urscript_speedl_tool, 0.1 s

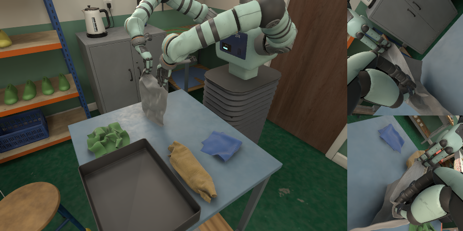R -126 380 846, -6 100 -4, 53 0 -85, 0, tips 12 37 102, 17 45 105, 2 45 105. L -44 380 717, -6 100 -3, 52 0 -85, 0, tips 13 -40 102, 18 -46 106, 3 -43 104. Base. Camera 576, -1 60 80, 100 1 0

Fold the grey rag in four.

speedl(in_tool([0.090, 0.008, 0.073, 0.00, 0.03, 0.00]), a=5) # right
rq_move(255) # right
set_thumb([0.000, 0.000, 0.000]) # right
set_index([0.000, 0.000, 0.000]) # right
set_middle([0.000, 0.000, 0.000]) # right
speedl(in_tool([0.101, 0.001, 0.071, 0.00, 0.00, 0.00]), a=5) # left
rq_move(255) # left
set_thumb([0.000, 0.000, 0.000]) # left
set_index([0.000, 0.000, 0.000]) # left
set_middle([0.000, 0.000, 0.000]) # left
set_base([0.000, 0.000, 0.00])
